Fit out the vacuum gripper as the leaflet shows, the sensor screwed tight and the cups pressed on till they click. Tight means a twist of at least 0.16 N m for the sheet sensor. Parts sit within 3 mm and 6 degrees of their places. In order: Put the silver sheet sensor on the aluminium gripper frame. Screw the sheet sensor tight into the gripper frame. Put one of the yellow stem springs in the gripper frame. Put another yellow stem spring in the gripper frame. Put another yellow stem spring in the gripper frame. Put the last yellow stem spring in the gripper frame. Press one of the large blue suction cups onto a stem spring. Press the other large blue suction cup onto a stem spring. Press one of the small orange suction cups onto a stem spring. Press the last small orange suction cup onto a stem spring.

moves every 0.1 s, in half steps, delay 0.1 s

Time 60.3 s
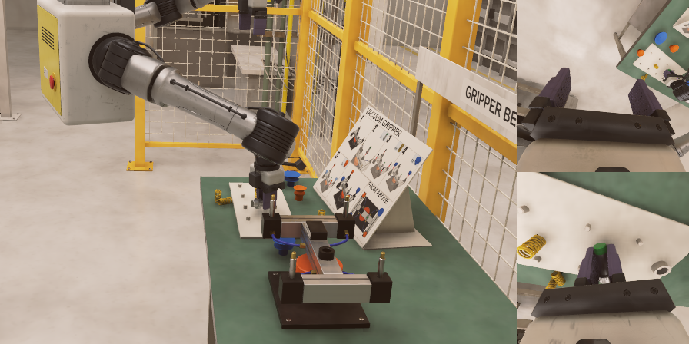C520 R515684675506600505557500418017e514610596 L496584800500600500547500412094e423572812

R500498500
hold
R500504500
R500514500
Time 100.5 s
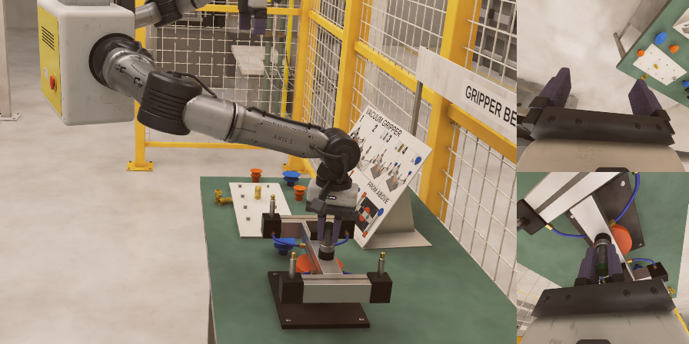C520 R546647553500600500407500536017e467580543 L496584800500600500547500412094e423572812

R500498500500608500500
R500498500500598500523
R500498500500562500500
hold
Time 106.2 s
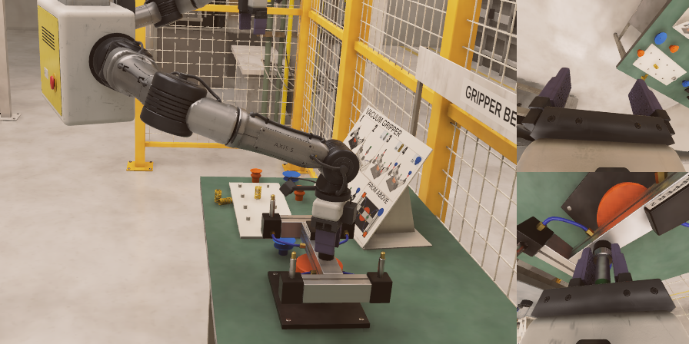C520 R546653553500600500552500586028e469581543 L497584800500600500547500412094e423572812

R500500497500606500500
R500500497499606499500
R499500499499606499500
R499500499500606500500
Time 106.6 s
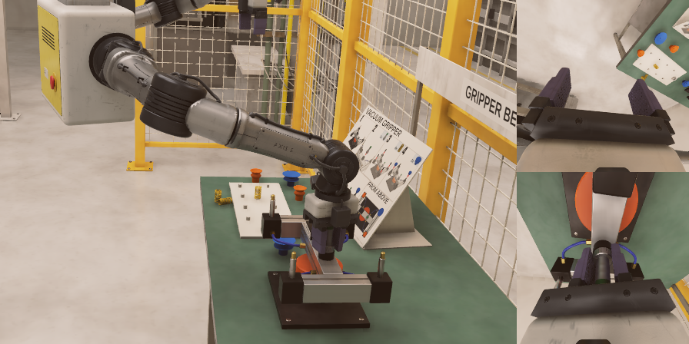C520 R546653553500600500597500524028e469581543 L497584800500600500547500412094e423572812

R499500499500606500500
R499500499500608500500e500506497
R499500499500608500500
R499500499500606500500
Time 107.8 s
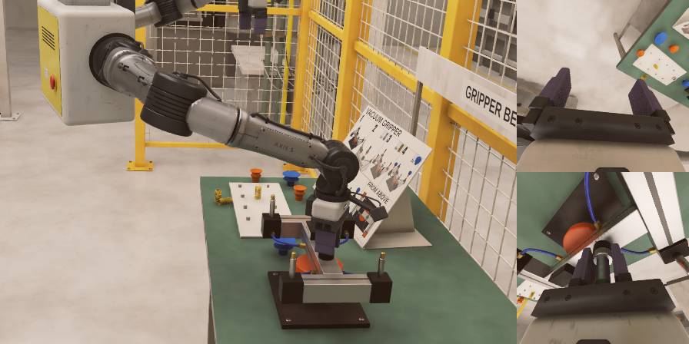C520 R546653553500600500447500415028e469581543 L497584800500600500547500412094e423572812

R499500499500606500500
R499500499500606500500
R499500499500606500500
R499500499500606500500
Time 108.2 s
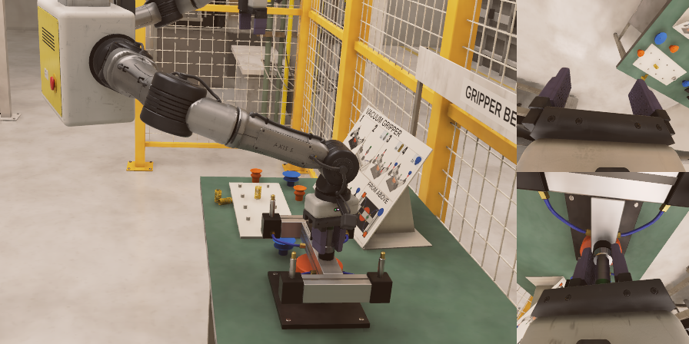C520 R546653553500600500402500478028e469581543 L497584800500600500547500412094e423573812

R499498499500604500500
R500498500500592500500
R500498500500578500500
R500498500500572500500e499506499 Le499500501
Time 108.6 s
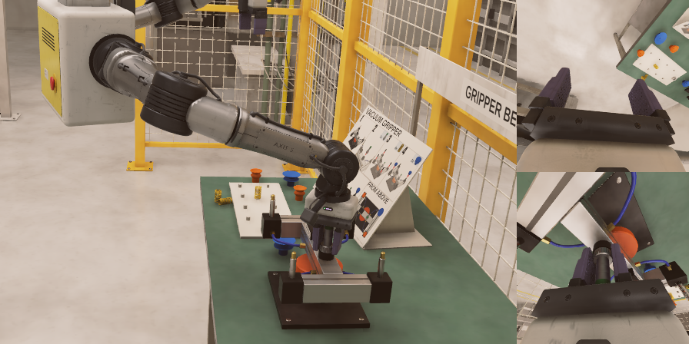C520 R546653553500600500414500550029e469580543 L497584800500600500547500412094e423573812

R500500500500572500500
R500500500500572500500
R500500500500568500500
R500500500500544500500
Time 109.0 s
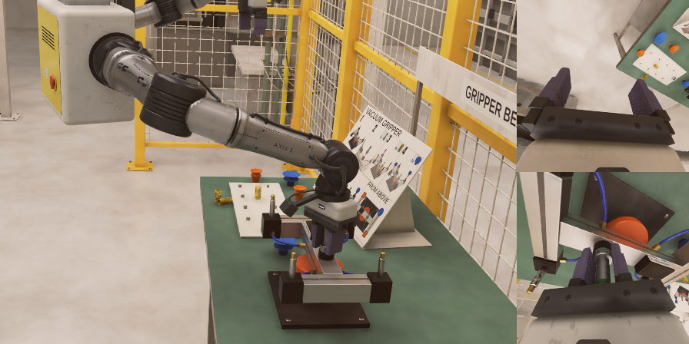C520 R546653553500600500444500583029e469581543 L497584800500600500547500412094e423573812

hold
hold
hold
R501500499500500500517
hold
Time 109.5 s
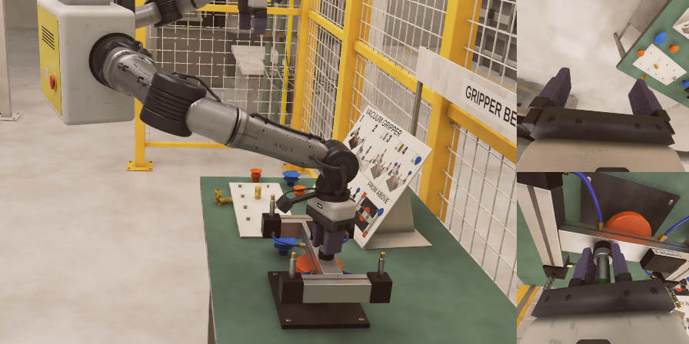C520 R546653553500600500449500586028e469581543 L496584800500600500547500412094e423572812

hold
hold
hold
hold
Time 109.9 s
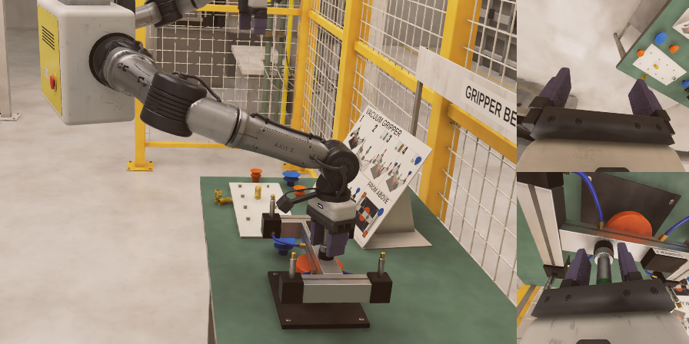C520 R546653553500600500450500586045e469581543 L497584800500600500547500412094e423572812

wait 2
R500500500500456500500
R499500501500412500500
R500500500500396500500
R500498500500394500500
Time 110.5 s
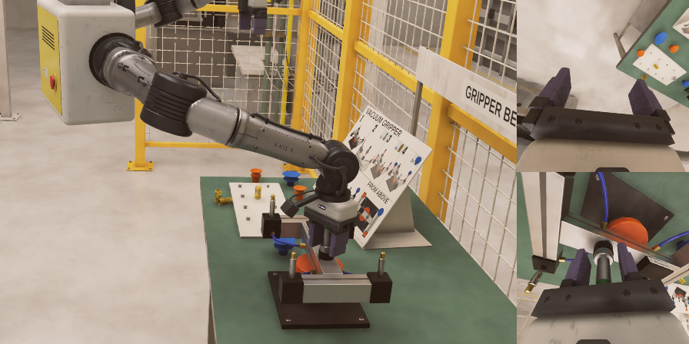C520 R546653553500600500419500559045e469581543 L497584800500600500547500412094e423572812

R500500500500394500500
R500494500500402500500
R500460500500438500500e489502494
R500422503500476500490
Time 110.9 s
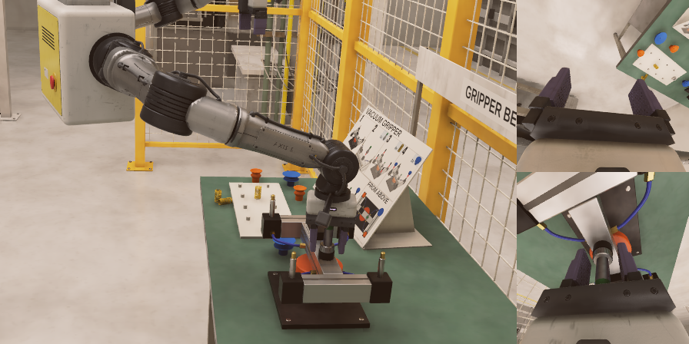C520 R546652553500600500400500490045e468581543 L496584800500600500547500412094e423573812

R501414510500492500500
R502430526501490501500
R504460555501480501500
R506488581500470500500
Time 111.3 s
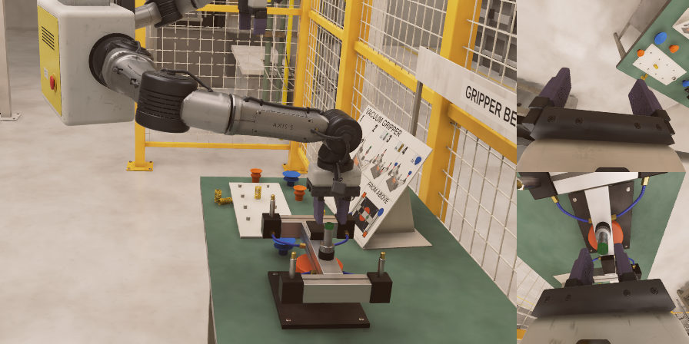C520 R546635559500600500403500478035e466580542 L497584800500600500547500412094e424573812

R507504597500464500500
R505508598500462500500
R506508597500462500500
R506508597500462500500
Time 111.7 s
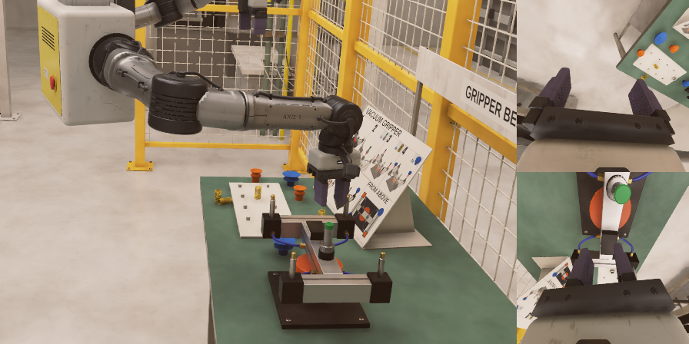C520 R547636577500600500411500455035e474582546 L497584800500600500547500412094e424573812

R506508597500462500500
R506510597501462501500
R506516597501462501500
R506524597500462500500
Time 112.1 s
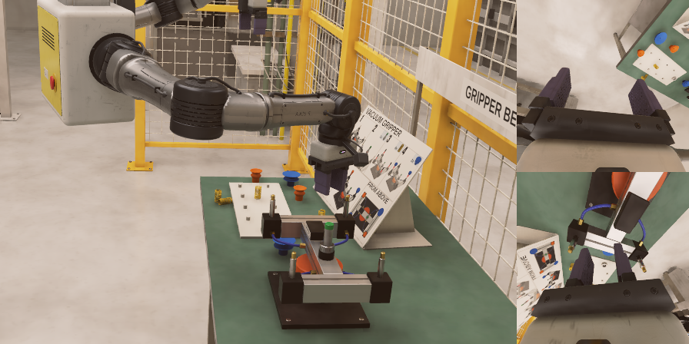C520 R549638598500600500427500431035e484586552 L497584800500600500547500412094e424573812

R505534598500462500500e555520542
R505544598500462500500e553522547
R506546597500462500500e554522551
R505550595500462500500e552526555
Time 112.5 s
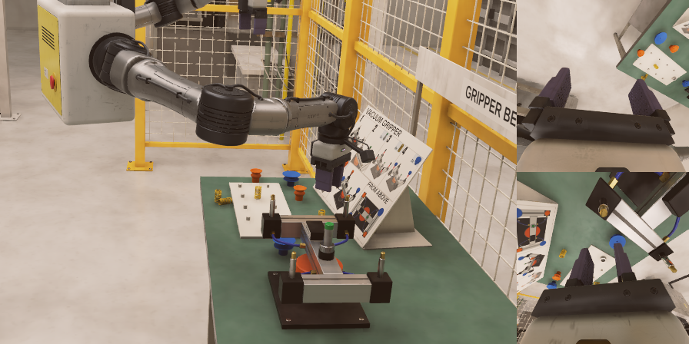C520 R550646619500600500450500414035e496591562 L497584800500600500547500412094e424573812

R506546597501462499500
R506550597500462500500
R506550597500462500500
R506548597500462500500
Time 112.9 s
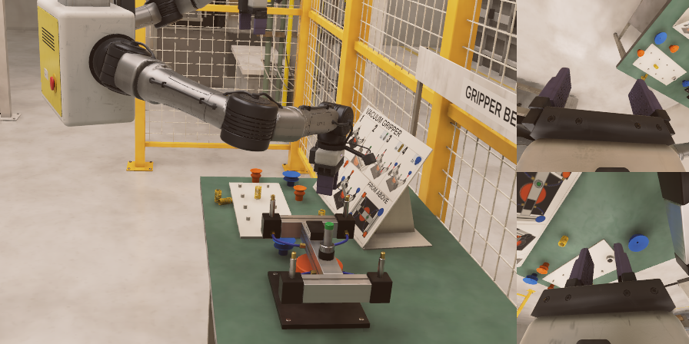C520 R552656640500600499476499403035e507597576 L497584800500600500547500412094e424573812

R505548595500462500500
R505548595501462499500
R504552585501466499500
R504550567500474500500
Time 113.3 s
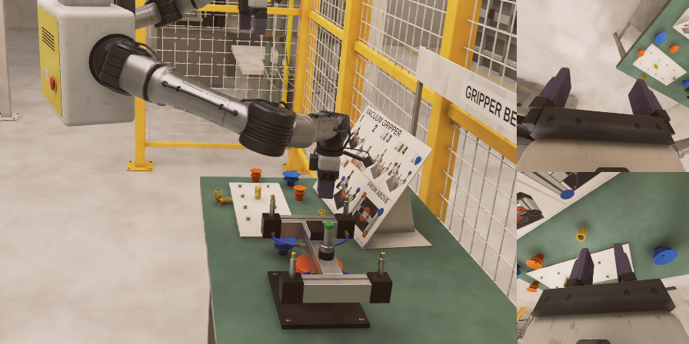C520 R553668663500600500507500400035e514605593 L497584800500600500547500412094e424573812

R501532537500486500500
hold
hold
hold
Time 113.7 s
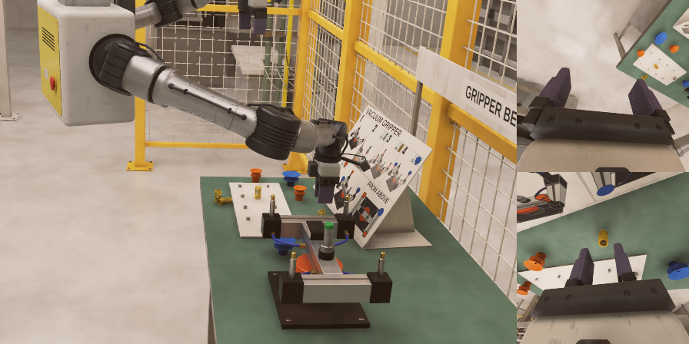C520 R554673667500600500513500401035e516607597 L497584800500600500547500412094e424573812

R501524501
R501548501
R499556499
R499546499
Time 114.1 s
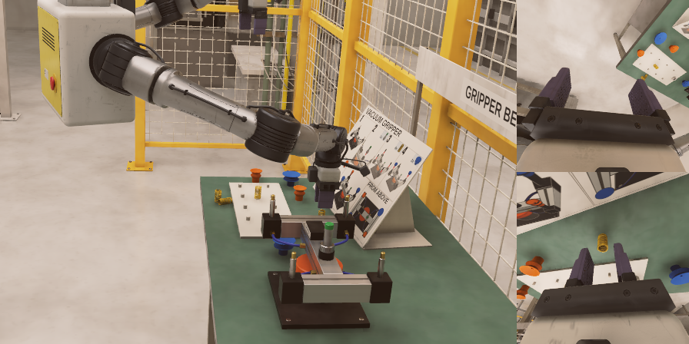C520 R554680667500600500513500401035e515611599 L496584800500600500547500412094e424573812

R500538500e498510510
R501530501
R500516500500498500500
hold
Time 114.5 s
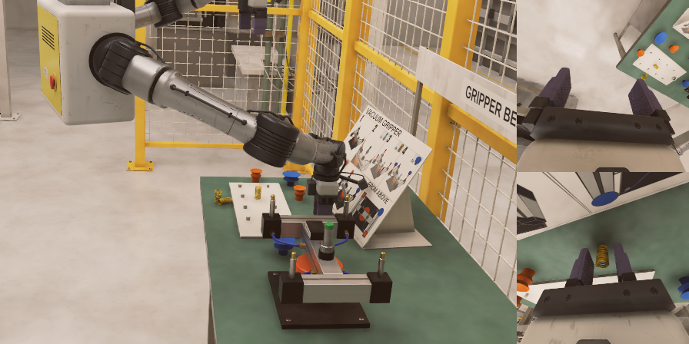C520 R554687667500600500513500401035e515613601 L497584800500600500547500412094e423572812

hold
R501500501500500500465
R501500501
hold
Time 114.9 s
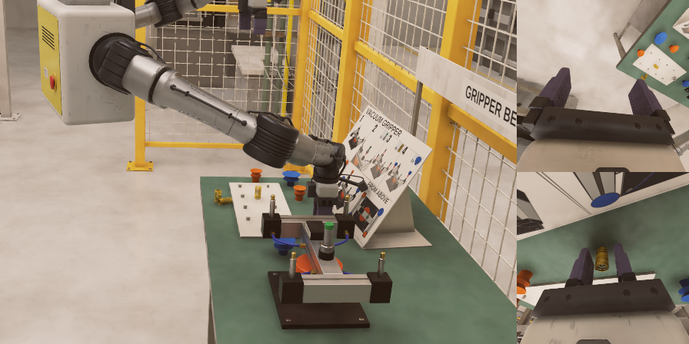C520 R554687667500600500514500401035e515613601 L497584800500600500547500412094e423573812

hold
hold
hold
R500494500
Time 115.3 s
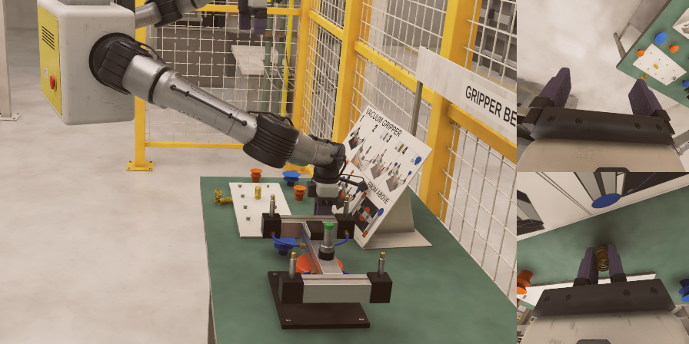C520 R554687667500600500514500401019e515613601 L497584800500600500547500412094e423572812

R500464494
R502432485
R508422458
R509430432
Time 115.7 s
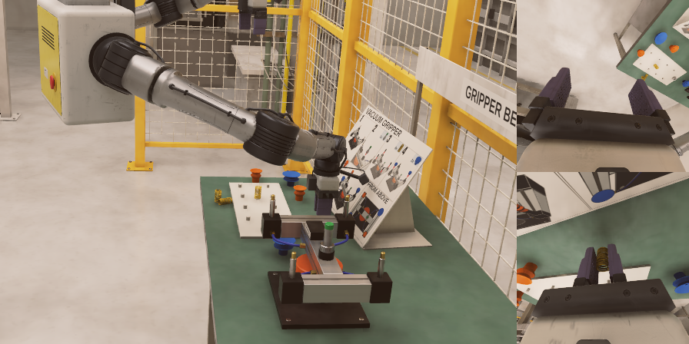C520 R554677665500600500514500401019e514608595 L497584800500600500547500412094e423572812

R510434418
R510436416
R511434414
R511434414
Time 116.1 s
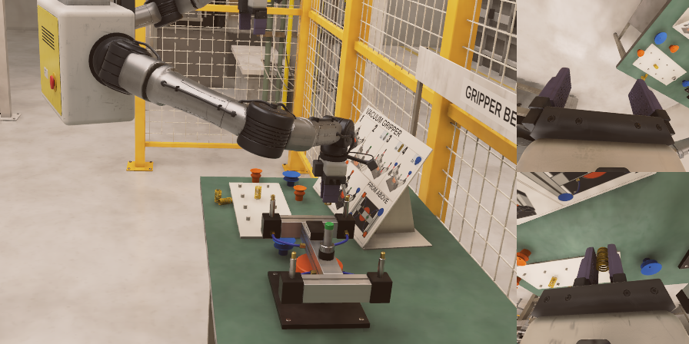C520 R556661645500600500514500401019e509600580 L497584800500600500547500412094e423573812

R511434414e470458443
R511436414
R511436414
R511436414
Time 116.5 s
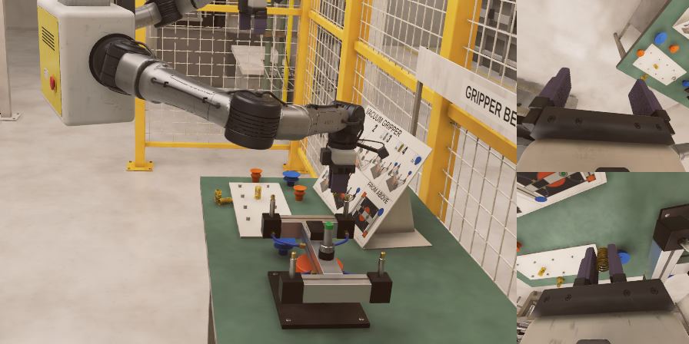C520 R558649629500600500514500401019e502592569 L497584800500600500547500412094e424573812

R511436414
R512440411
R513456407
R513474402
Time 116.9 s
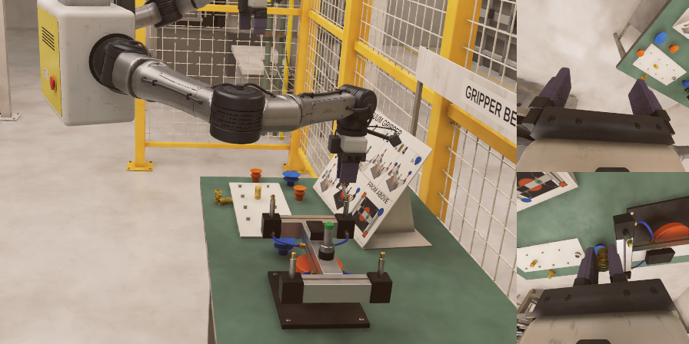C520 R561635610500600500514500401019e494588560 L497584800500600500547500412094e424573812

R514488396
R514496393
R514500393
R514500393
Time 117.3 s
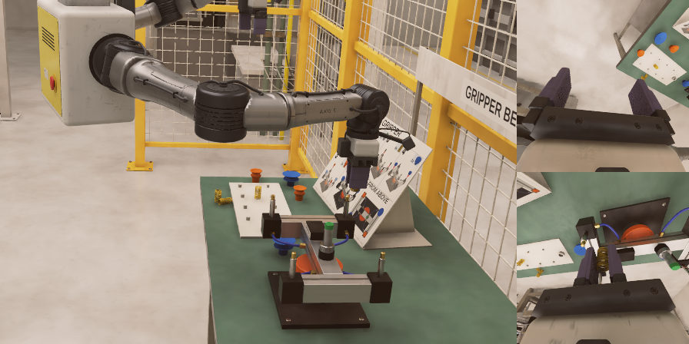C520 R563633587499600500514500401019e488586555 L497584800500600500547500412094e424573812

R514498393
R514498393
R514500393
R514500393
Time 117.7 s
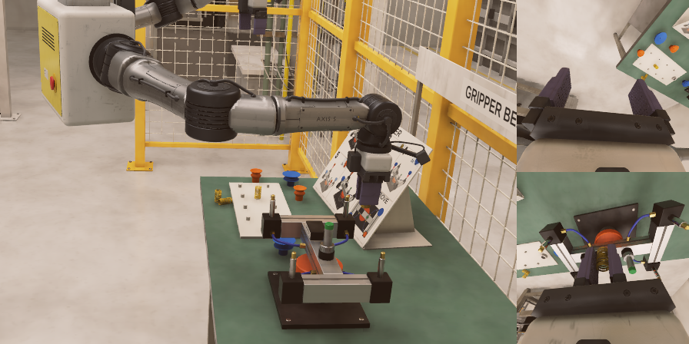C520 R567633561499600500514500401019e485586553 L497584800500600500547500412094e424573812

R514500393
R514500396
R513508407e526502520
R512516427e531502526
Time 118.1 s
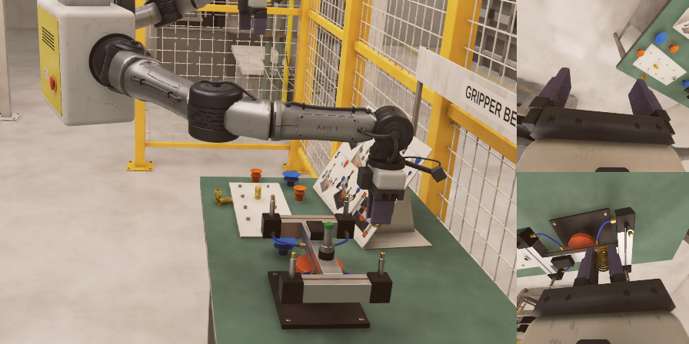C520 R569633541499600500514501401019e489586556 L497584800500600500547500412094e424573812

R509514459
hold
R501502499
R500500500
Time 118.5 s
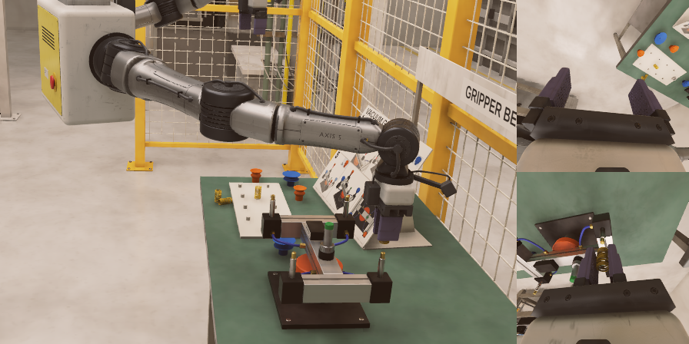C520 R570635534500600500514500401019e492587558 L497584800500600500547500412094e423572812

hold
R501504501
R501508501
R500510500
